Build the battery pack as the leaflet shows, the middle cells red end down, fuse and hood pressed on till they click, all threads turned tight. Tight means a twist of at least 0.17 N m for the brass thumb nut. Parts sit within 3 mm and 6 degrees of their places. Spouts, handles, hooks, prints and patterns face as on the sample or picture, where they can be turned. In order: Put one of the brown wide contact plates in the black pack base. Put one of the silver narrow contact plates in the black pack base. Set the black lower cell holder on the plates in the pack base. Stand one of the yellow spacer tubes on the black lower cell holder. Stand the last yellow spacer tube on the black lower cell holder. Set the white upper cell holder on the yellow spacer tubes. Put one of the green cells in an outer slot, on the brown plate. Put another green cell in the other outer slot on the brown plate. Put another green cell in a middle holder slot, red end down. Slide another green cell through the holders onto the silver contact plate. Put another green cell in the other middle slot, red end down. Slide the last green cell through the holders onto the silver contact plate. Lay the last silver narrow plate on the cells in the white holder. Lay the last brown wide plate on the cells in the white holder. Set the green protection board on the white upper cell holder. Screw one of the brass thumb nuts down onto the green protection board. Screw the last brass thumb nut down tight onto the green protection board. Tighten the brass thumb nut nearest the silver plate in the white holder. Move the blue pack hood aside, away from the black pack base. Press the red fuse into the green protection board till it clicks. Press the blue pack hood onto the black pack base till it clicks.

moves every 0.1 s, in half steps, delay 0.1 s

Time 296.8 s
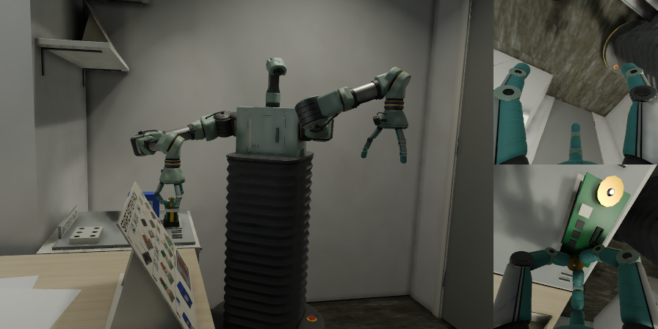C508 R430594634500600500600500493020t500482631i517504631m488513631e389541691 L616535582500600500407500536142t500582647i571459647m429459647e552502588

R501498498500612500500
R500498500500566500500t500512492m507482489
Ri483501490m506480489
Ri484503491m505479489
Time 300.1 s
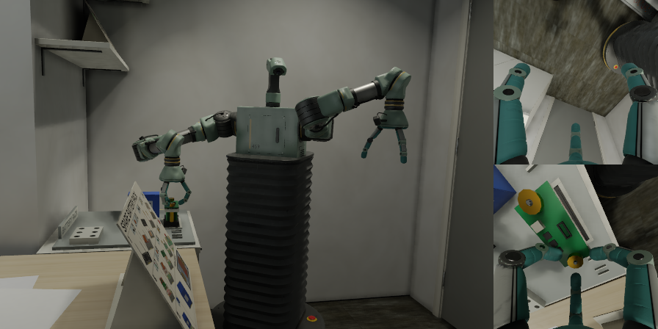C508 R429592634500600500564500423052t500467636i530517638m470518638e391547691 L616535582500600500407500536142t500582647i571459647m429459647e552502588

R425460564500446500500m491505503
R404468583500430500500
R390474595500420500500
R385476601500416500500t500498500
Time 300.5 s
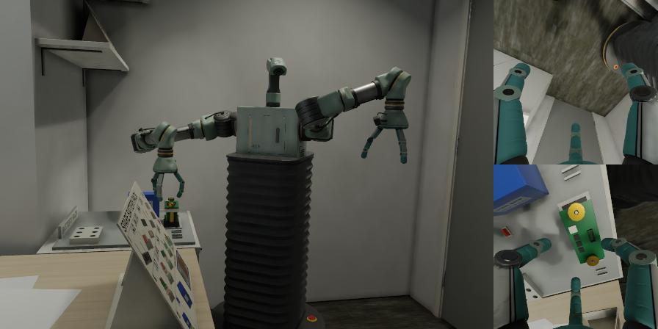C508 R420585642500600500581500441087t500449647i545526646m455526647e386538703 L616535582500600500407500536142t500582647i571459647m429459647e552502588

R383476600500414500500
R386476600499414502500
R396480590499420502500
R409484579499430502500
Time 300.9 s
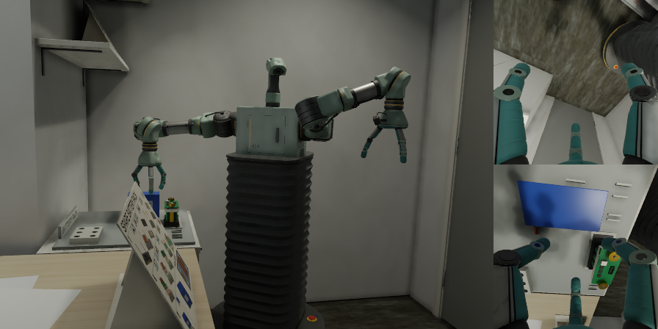C508 R401581658500600500599500484089t500448647i546526646m455526647e384527726 L615535582500600500407500536142t500582647i571459647m429459647e552502588

R430496560500448500500
R452508541502464501500
R475516524502480501500
R490516510
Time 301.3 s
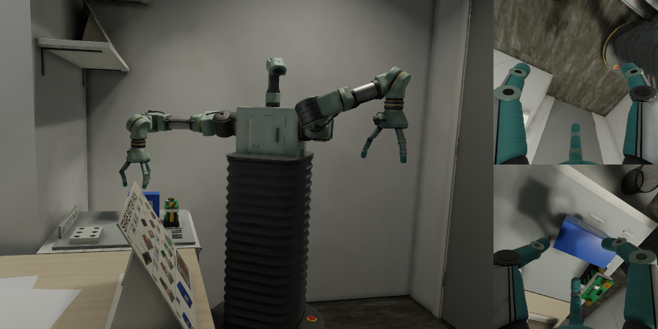C508 R388581669501600500598500518089t500448647i546526646m455526647e387519740 L615535582500600500407500536142t500582647i571459647m429459647e551502588

R499510504
R503506502
R503502502
hold
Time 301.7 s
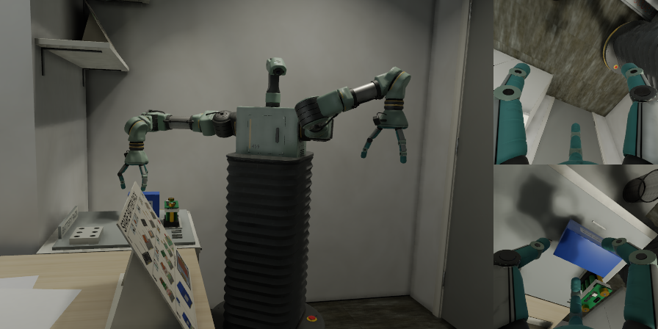C508 R387583670500600500598500520089t500448647i546526646m455526647e387519740 L615535582500600500407500536142t500582647i571459647m429459647e551502588

hold
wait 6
R504510501
R504526501
R504544501500502500500
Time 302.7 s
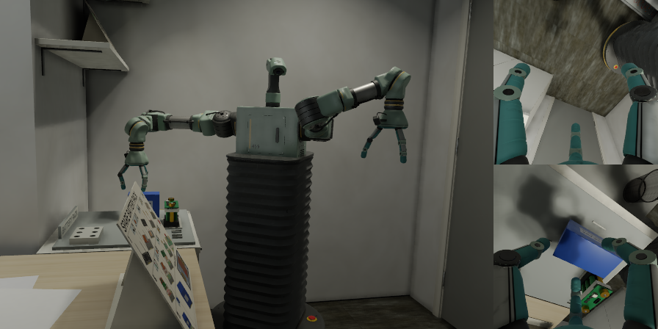C508 R387584670500600500598500520089t500448647i546526646m455526647e387519740 L615535582500600500407500536142t500582647i571459647m429459647e551502588

R503554500
R502552501
R502542501t500504500i496498500m504498500
R502526501t500512496i489494496m510494496
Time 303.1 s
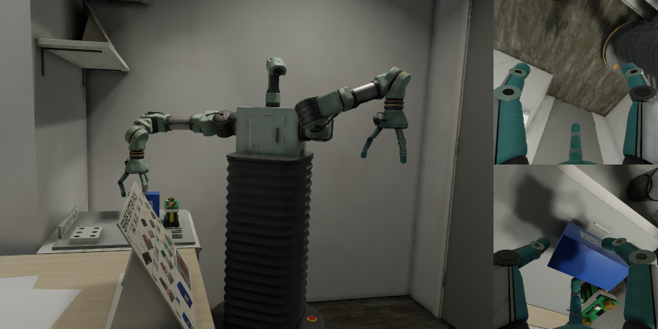C508 R387593669500600500598500520089t500448647i545526646m455526647e387521739 L615535582500600500407500536142t500582647i571459647m429459647e551502588

Rt500512495i489494495m510494495
R502504501t500503501i497498501m503498501
Rt500507500i491495499m509495499
Rt500514498i483490496m517490496
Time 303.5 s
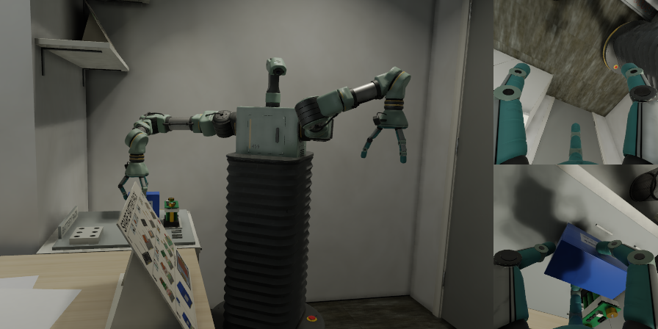C508 R387595670500600500598500519068t500458645i537521645m463521645e386522739 L615535582500600500407500536142t500582647i571459647m429459647e551502588

Rt500518495i478488493m522488492
Rt500516495
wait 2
R503472502
R500450503
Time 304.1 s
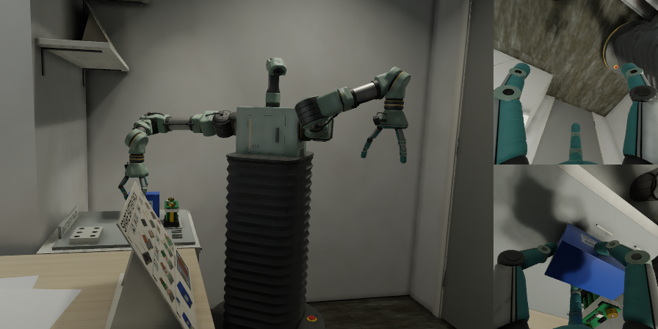C508 R387595670500600500598500519064t500461644i535520644m465520644e386522739 L615535582500600500407500536142t500582647i571459647m429459647e551502588

R490436503
R476442505
R450466507
R424492511500498500500
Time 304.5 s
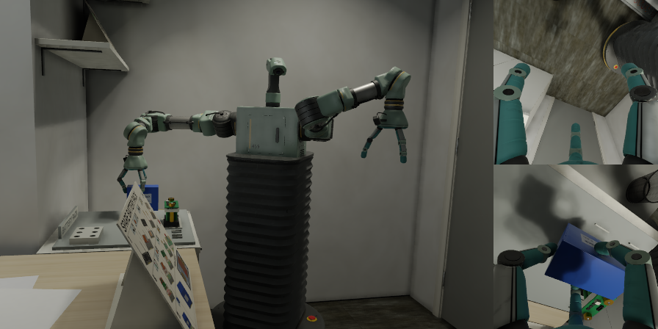C508 R385587670500600500598500520064t500461644i535520644m465520644e387520740 L616535582500600500407500536142t500582647i571459647m429459647e551502588

R406514515
R401526516
R418532514
R443534510
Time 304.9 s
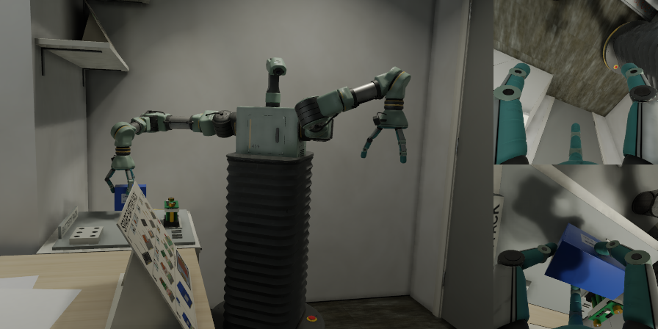C508 R369590672501600500598499520064t500461644i535520644m465520644e387520740 L615535582500600500407500536142t500582647i571459647m429459647e551502588

R470530507
R488524503
R496514502
R502510501t500511498i484492496m516492496
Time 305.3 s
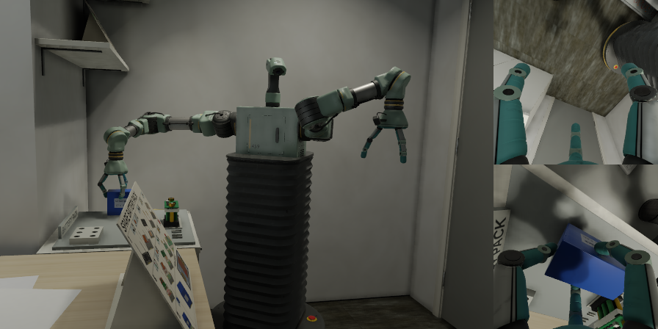C508 R365594673500600500598500520064t500461644i535520644m465520644e386521739 L615535582500600500407500536142t500582647i571459647m429459647e552502588

Rt500504499i494497499m506497499
Rt500499501i500500501m499500501
Rt500498502i502501502m498501502
Rt500497502i503501502m498502502
Rt500496501i503502501m497502501
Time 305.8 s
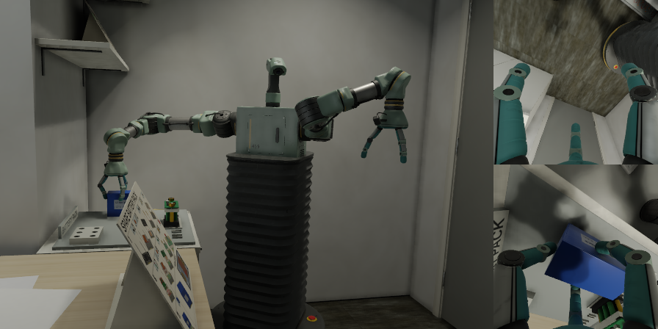C508 R365595673500600500598500520068t500459645i537521645m463521645e386521738 L616535582500600500407500536142t500582647i571459647m429459647e552502588

Rt500494501i504503501m496503501
Rt500495500i504503500
Rt500496500i503502500m497502500
hold
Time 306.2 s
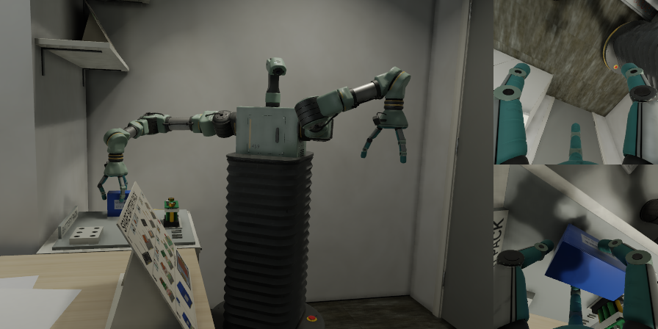C508 R365596673500600500598500520079t500453647i541524647m459524647e386522738 L615535582500600500407500536142t500582647i571459647m429459647e551502588

hold
hold
R503470500500496500500
R503444500500490500500t500504500i496498500m504498500
R506420495499474502500t500511493i489494492m510494492
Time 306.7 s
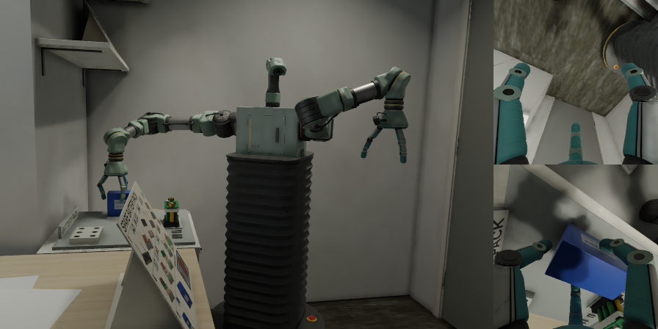C508 R365594673500600500598500521082t500451647i542524646m457525646e386521738 L615535582500600500407500536142t500582647i571459647m429459647e552502588

R510416493500456500500t500512490i490494491m510494491
R515432484500428500500t500511489i489494488m511494488
R518458479500406500500t500511492i490494492m511494492
R520482473500390500500i490494495m510494495
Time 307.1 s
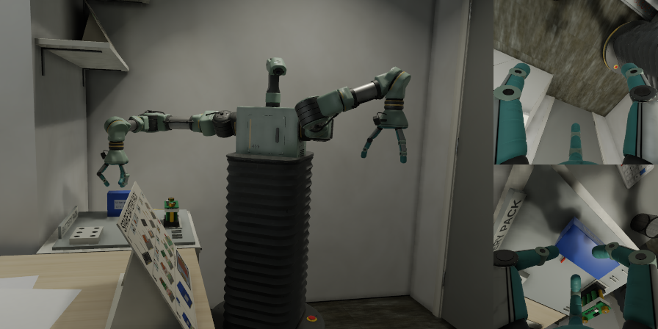C508 R366582671500600500589500545051t500466636i529517635m471517635e386520739 L616535582500600500407500536142t500582647i571459647m429459647e552502588

R521494471500382500500t500505498m507496498
R523498470500378500500t500503499
R523500470500376500500t500503500i498499500m502499500
R523502470500376500500t500496501i496498498m504498498
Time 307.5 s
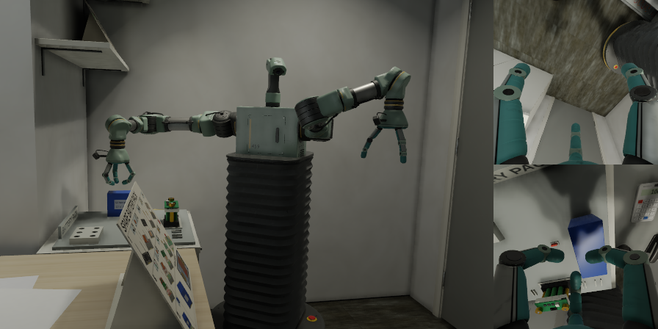C508 R369582666500600500545500589034t500473633i521512632m479512632e386521736 L615535582500600500407500536142t500582647i571459647m429459647e551502588

R524502471500376500500t500507495i486492492m514492492
R521502471499376502500t500505498i496498498m504498498e494508471
R523502472499376502500t500512495i492495495m508495495e494502471
R521502471500376500500t500499503i508504505m492504505
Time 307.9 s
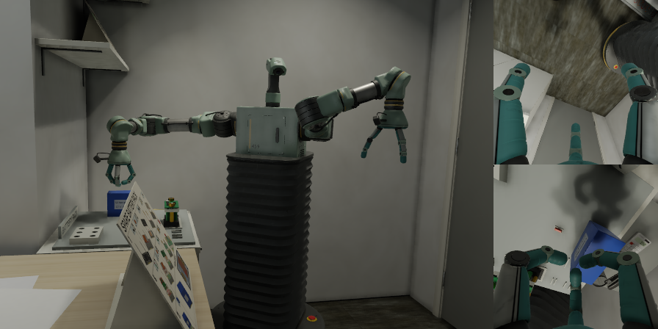C508 R372582661500600500479500598018t500478630i513507628m487508628e385524731 L615535582500600500407500536142t500582647i571459647m429459647e551502588

R523502470500376500500t500497503
R523502470500378500500
R523502470500378500500
R524504471500378500500i501501500m499501500
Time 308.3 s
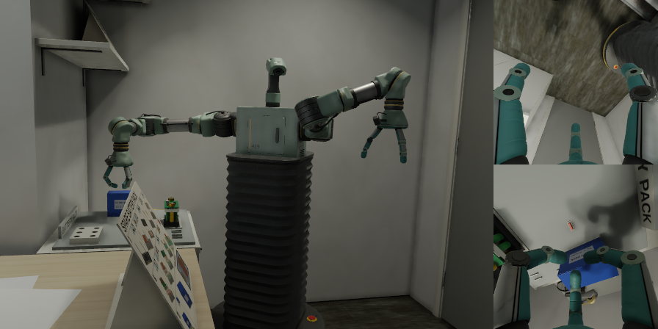C508 R375583656500600500423500563029t500477633i519511633m480511633e384524727 L615535582500600500407500536142t500582647i571459647m429459647e551502588

R521510471500380500500
R519530474500394500500
R516556479500412500500
R511584488500440500500
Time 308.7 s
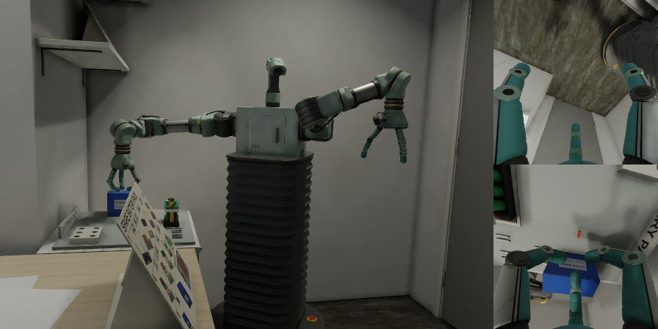C508 R378586652500600500400500506030t500477633i520511632m480512632e384525723 L615535582500600500407500536142t500582647i571459647m429459647e551502588

R509602494500462500500
R506596499
R504578501
R503550500
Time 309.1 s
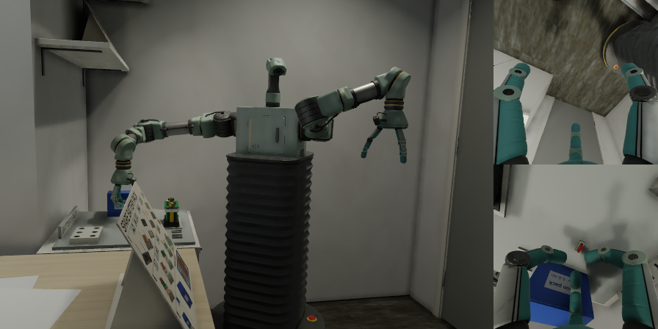C508 R379603650500600501401500483030t500477633i520511632m480512632e384531719 L615535582500600500407500536142t500582647i571459647m429459647e551502588

R502528501
R502514501
R502506501
hold
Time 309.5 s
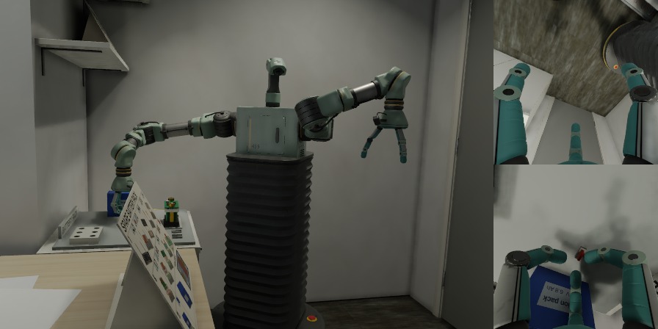C508 R379607650500600500401500484030t500477633i520511632m480512632e384532719 L615535582500600500407500536142t500582647i571459647m429459647e551502588

hold
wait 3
R503512502500496500500
R503526502498492499500
R502536504500490500500
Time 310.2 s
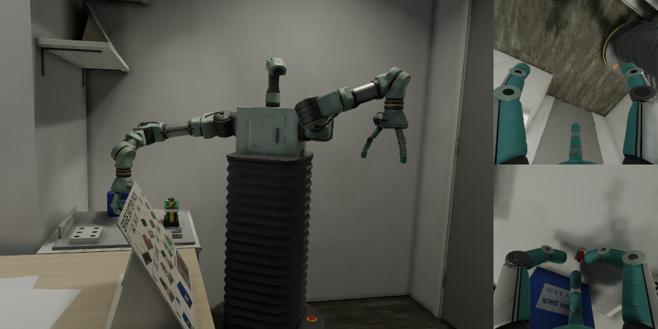C508 R379608650500600500401500483030t500477633i520511632m480512632e384533719 L615535582500600500407500536142t500582647i571459647m429459647e551502588

R502532501
R502522501
R502512501499500502500
hold
